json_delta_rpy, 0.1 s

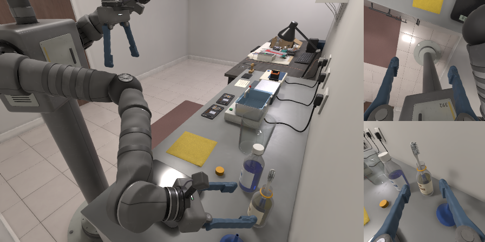R 713 -420 108, 87 29 -39, 31 -95 -3, 74. L 340 -17 338, 0 0 -100, -39 -92 0, 124. Camera 602 -687 526, -6 82 -56, 100 7 -2

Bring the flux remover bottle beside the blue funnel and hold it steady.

{"right": {"position": {"x": 0.4, "y": 0.7, "z": -0.9}}}
